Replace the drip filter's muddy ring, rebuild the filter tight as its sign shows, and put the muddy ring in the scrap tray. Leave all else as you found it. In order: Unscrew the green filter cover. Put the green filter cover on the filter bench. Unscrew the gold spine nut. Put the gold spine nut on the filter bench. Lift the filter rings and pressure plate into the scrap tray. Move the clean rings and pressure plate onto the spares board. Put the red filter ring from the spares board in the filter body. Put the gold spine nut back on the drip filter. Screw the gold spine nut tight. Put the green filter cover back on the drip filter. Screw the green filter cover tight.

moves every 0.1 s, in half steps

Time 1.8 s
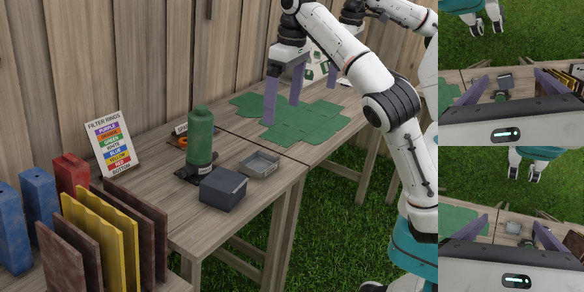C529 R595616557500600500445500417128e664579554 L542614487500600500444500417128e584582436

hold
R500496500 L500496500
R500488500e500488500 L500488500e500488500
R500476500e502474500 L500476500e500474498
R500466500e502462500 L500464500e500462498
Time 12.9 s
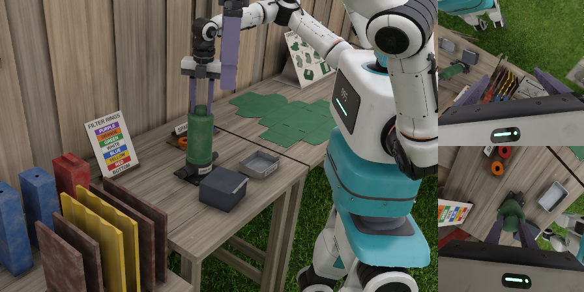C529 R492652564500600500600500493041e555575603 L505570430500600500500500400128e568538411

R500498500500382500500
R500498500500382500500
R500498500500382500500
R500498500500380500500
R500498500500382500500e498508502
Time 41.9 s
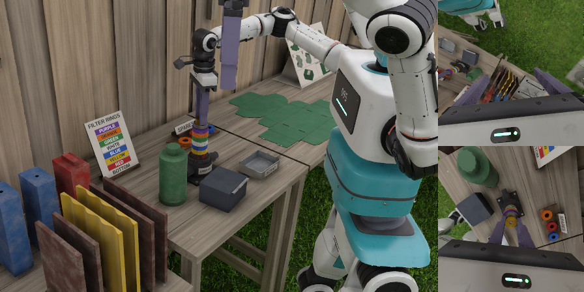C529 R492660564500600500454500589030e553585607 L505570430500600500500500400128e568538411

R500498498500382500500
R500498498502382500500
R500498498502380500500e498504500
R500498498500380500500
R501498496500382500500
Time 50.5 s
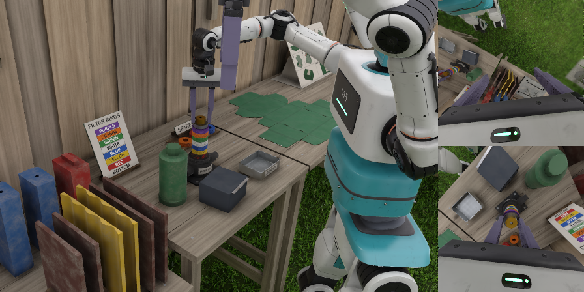C529 R492660564501600500400501503041e553588607 L505570430500600500500500400128e568538410

R500498500500618502500
R500500500500618502500e500490498
R500500500500618500500
R500500500500618500500
R500502500500620500500
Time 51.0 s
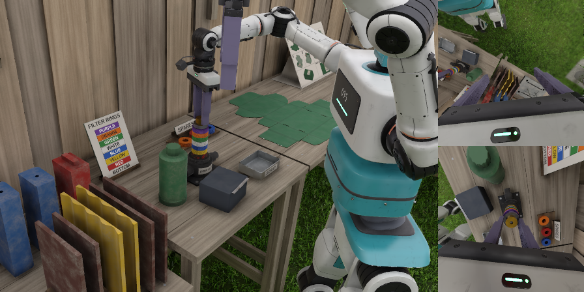C529 R492660564500600500458500591041e553585606 L505570430500600500500500400128e568538411

R500500500500620500500e501488496
R500500500500618500500
R500498500500618500500
R500500500500618500500
R500500500500618500500e503486496
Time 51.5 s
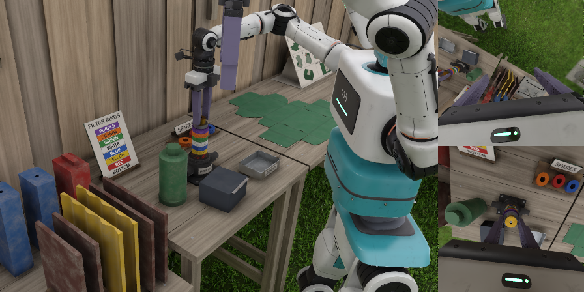C529 R492660564501600500563500578041e553583606 L505570430500600500500500400128e568538411

R500500500500618500500
R500500500500618500500
R500500500500618500500
R500500500500616500460e501484494
R500500500500598500500
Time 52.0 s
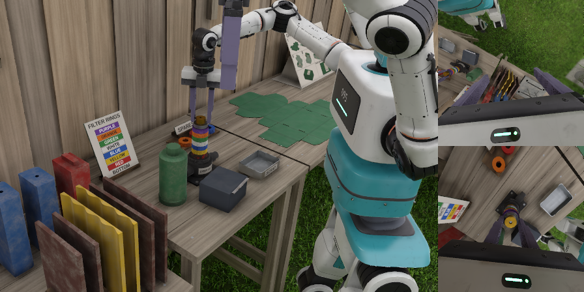C529 R492660564500600500598500479041e554580605 L505570430500600500500500400128e568538411

R500500500500568500500
R500500500500512500500
R500500500500458500500
R502500498500416500500
R502500498500392500500
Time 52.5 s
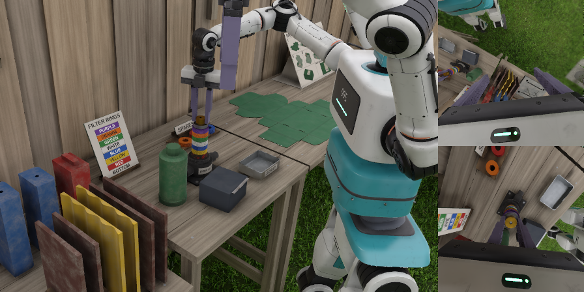C529 R492660564500600500599500483032e554580605 L505570430500600500500500400128e568538411

R502500498500382500500e498508502
R502500498500380500500
R502500498500380500500
R502500498500380500500
R502500498502380500500
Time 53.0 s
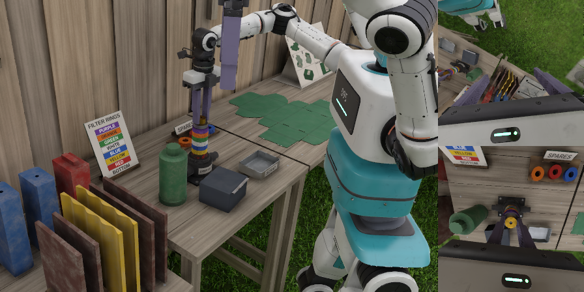C529 R492660564500600500560500580032e553583606 L505570430500600500500500400128e568538411

R502500498502380500500e498504500
R502500498500380498500
R502500498500380498500
R502500498500380498500
R502500498500380500500e500504502
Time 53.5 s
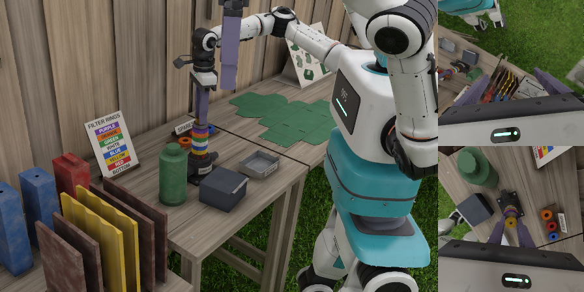C529 R492660564500600500455500589032e553586606 L505570430500600500500500400128e568538411

R502500498500380500500
R502500498500380500500
R502500498502380500500
R502500498502380500500
R502500498500380500500e500502500
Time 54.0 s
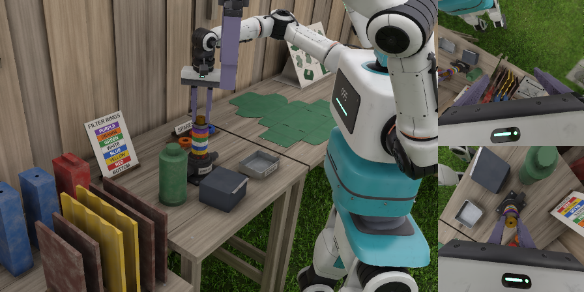C529 R492660564500600500400500500032e553588607 L505570430500600500500500400128e568538410

R502498498500380500500
R502498498500380500500
R502498498500378500500
R500498498500378500500e498504500
R500498498500384500500
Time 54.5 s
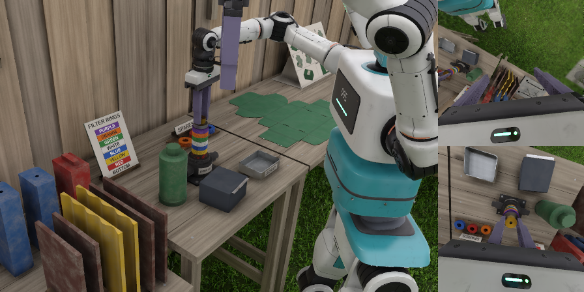C529 R492660564500600500457500410032e553589607 L505570430500600500500500400128e568538411

R500500498500404500500
R500500498500428500500
R500500498500460500500
R500500498500486500500
hold
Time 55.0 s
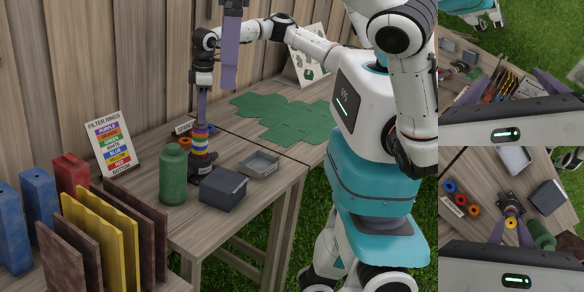C529 R492660564500600500511500401032e553591608 L505570430500600500500500400128e568538410

hold
R500500498500502500510
R500500498500508500500
R500500498500528500500
R500500498500554500500e500492498
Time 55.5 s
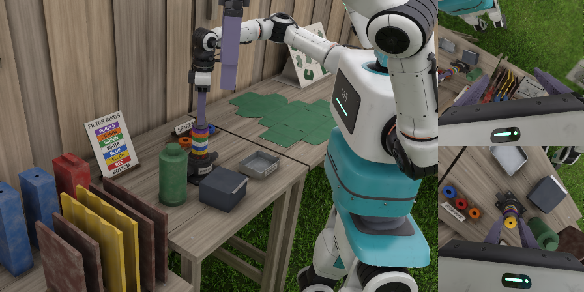C529 R492660564500600500497500400042e553591607 L505570430500600500500500400128e568538410

R500500500500584500500
R500498502500606500500
R500500500500616500500
R500500500500620500500e500490498
R500500500500620500500
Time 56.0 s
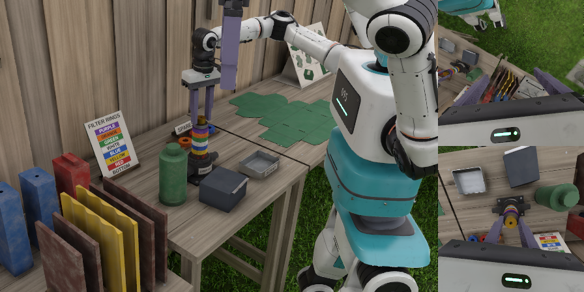C529 R492659564500600500413500450042e553589607 L505570430500600500500500400128e568538411

R500500500500618500500
R500500500500618500500e502490498
R500500500500618500500
R500500500500618500500
R500500500500618502500
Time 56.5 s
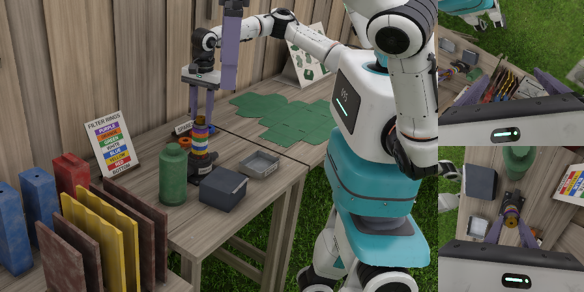C529 R492660564501600500417500555042e553587606 L505570430500600500500500400128e568538411

R500500500500620502500e504490501
R500500502500620500500
R500500500500618500500
R500500500500618500500e502490498
R500500500500618500500
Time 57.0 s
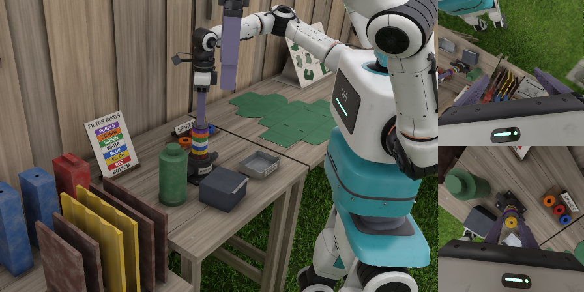C529 R492660564500600500513500599042e553584606 L505570430500600500500500400128e568538411

R500498500500618500500
R500500500500618500500e502490498
R500500500500618500500
R500500500500618500500
R500500500500620500500e503486496
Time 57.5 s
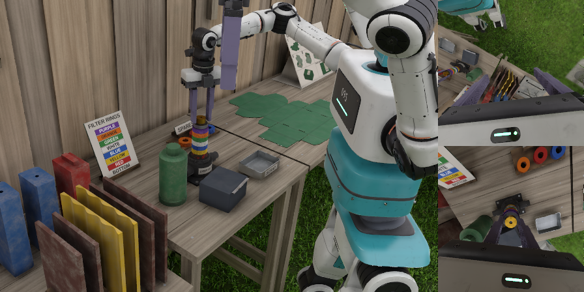C529 R492660564500600500594500533042e553582605 L505570430500600500500500400128e568538410

R500500500500620500500
R500500500500614500460
R500500500500596500460
R500500500500568500460
R500500500500512500500
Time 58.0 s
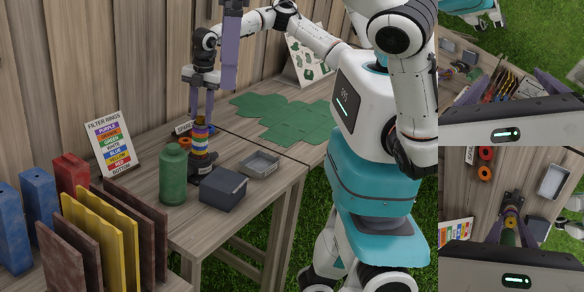C529 R492660564500600500588500453032e554579605 L505570430500600500500500400128e568538410

R500500500500458500500e498498498
R502500500500416500490
R502500500500392500490
R502500500500384500490
R502500498500382500500
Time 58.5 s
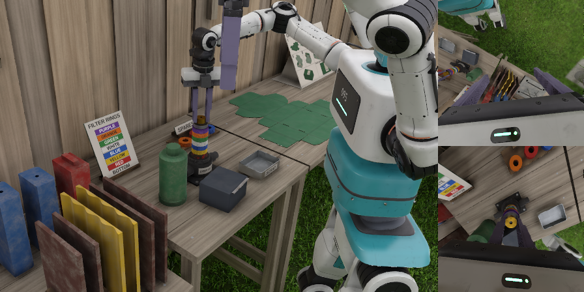C529 R492660564500600500593500537030e554581605 L505570430500600500500500400128e568538410

R502500498502382500500e500506502
R502500498500380500500
R502500498500380500500
R502500498500382500500
R502500498500382500500e500506502
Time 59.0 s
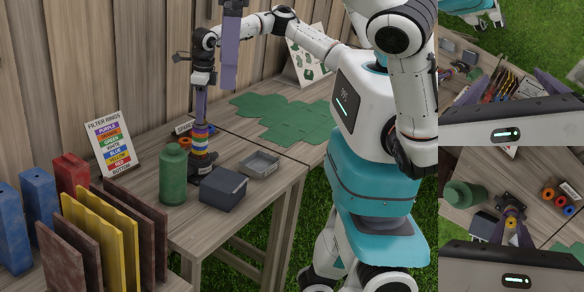C529 R492659564500600500508500600030e553584606 L505570430500600500500500400128e568538411

R502500498500380500500
R502500498500380500500
R500500498500382500500
R502500498500382500500e498504500
R502500498500380500500
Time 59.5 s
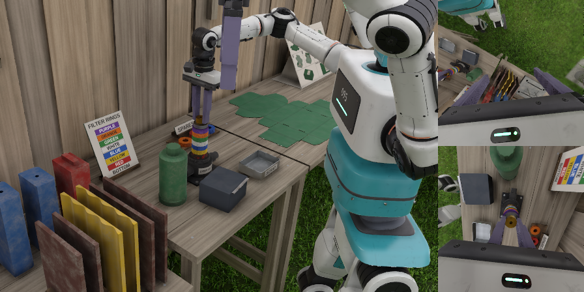C529 R492659564500600500414500552030e553586607 L505570430500600500500500400128e568538410

R502500498500380500500
R502500498500382500500
R502500498500382500500e498504500
R502500498500380500500
R502500498500380500500
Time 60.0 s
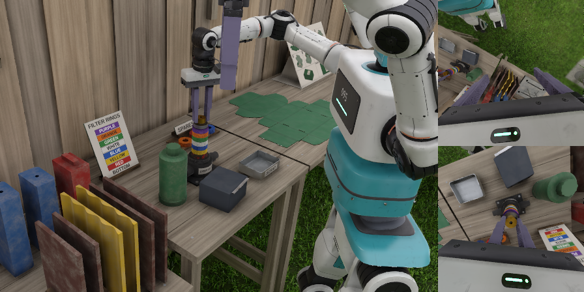C529 R492659564500600500416500446030e553588607 L505570430500600500500500400128e568538411

R502500498500382500500
R502500498500382500500e500502500
R502500498500384500500
R502500498500402500500
R502500498500428500500
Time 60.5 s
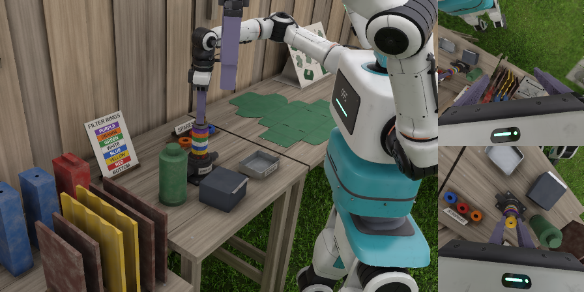C529 R492659564500600500500500400030e553590607 L505570430500600500500500400128e568538411

R502500498500460500500
hold
hold
hold
R502500498500502500511
R502500498500508500500
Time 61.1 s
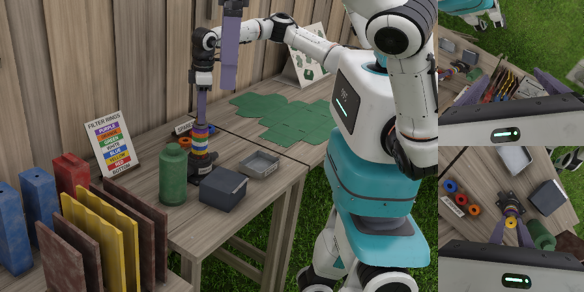C529 R492659564500600500510500401030e553590607 L505570430500600500500500400128e568538411

R502500498500528500500
R502500498500554500500
R500500500500584500500e500490498
R498500500500608500500
R498500500500616500500
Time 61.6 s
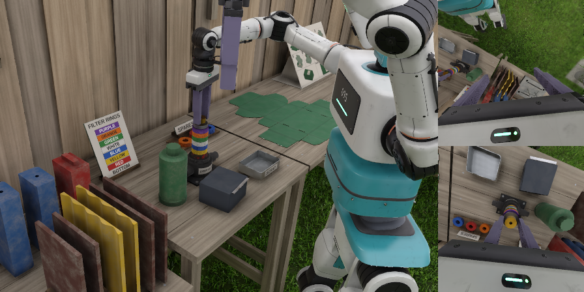C529 R492659564500600500443500418041e553589607 L505570430500600500500500400128e568538411

R500500500500618500500
R500500500500618500500e504490501
R500500500500618502500
R500498500500620502500
R500500502500620500500
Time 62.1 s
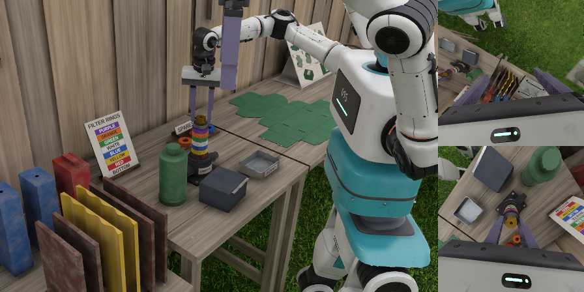C529 R492659564500600500401500515041e553588607 L505570430500600500500500400128e568538411

R500500500500618500500e502488498
R500500500500618500500
R500500500500618500500
R500500500500618500500
R500500500500618502500e502488498
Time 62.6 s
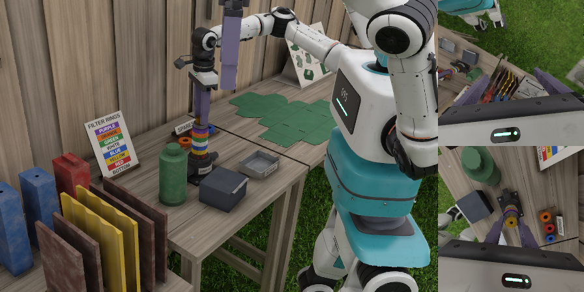C529 R492659564501600500469500595041e553586606 L505570430500600500500500400128e568538410

R500500500500620502500
R500500500500620500500
R500500500498618500500
R500500500500618500500e503486496
R500500500500618500500
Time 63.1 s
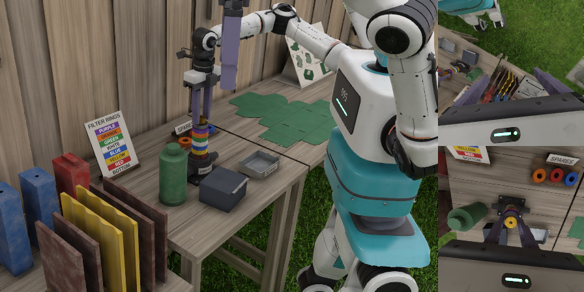C529 R492659564500600500571500570041e553583606 L505570430500600500500500400128e568538410

R500498500500618500500
R500500500500618500500
R500500500500618500500e501484494
R500500500500616500460
R500500500500596500500
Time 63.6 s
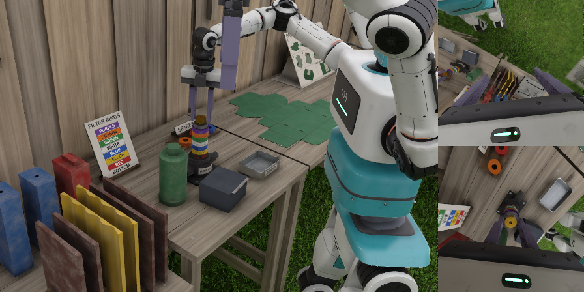C529 R492659564500600500595500470041e554579605 L505570430500600500500500400128e568538411

R500500500500568500500
R500500500500514500500
R500500500500458500500
R502500500500416500500
R502498500500392500500
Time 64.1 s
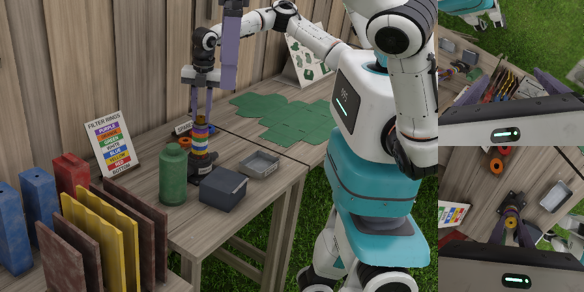C529 R492659564500600500600500494031e554580605 L505570430500600500500500400128e568538411

R502496498500382500500e500504502
R502494498500382500500
R502492498502382500500
R502490498502380500500
R502490498500380500500
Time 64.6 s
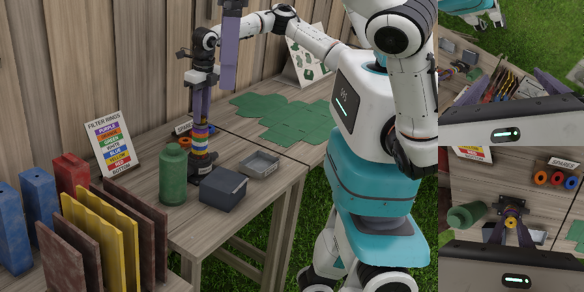C529 R492659564500600500550500587031e554583606 L505570430500600500500500400128e568538411

R502490498500382500500e500500500
R500490498500382500500
R500490498500380500500
R502490498500380500500
R502490498500382500500
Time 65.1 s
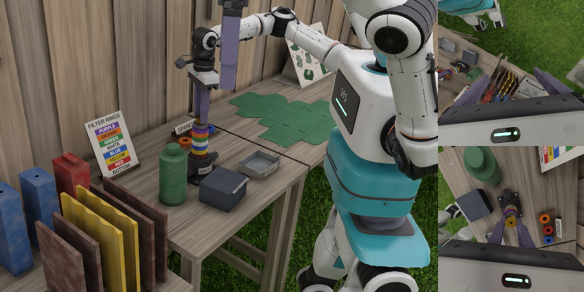C529 R492659564500600500445500583031e553586607 L505570430500600500500500400128e568538411

R502490498500382500500e498502500
R500490498500382500500e500500500
R500490498500382500500e496502497
R502490498500380500500e498504500
R502490498500380500500e498504500
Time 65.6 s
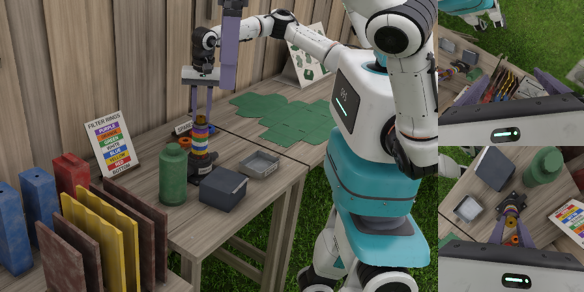C529 R492659564500600500401500487031e553587607 L505570430500600500500500400128e568538411

R502490498500382500500e498504500
R502490498500382500500e498506500
R502490498500380500500e498506500
R502490498500380500500e500502500
R502494500502386500500e500500500
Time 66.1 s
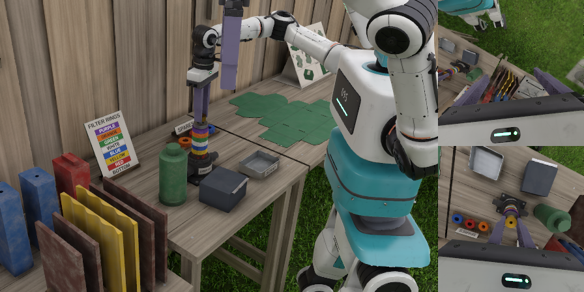C529 R492657564500600500467500406031e553589607 L505570430500600500500500400128e568538411

R500502500502404500500
R500502500500428498500
R500502500500460500500
R500500498500486500500
hold
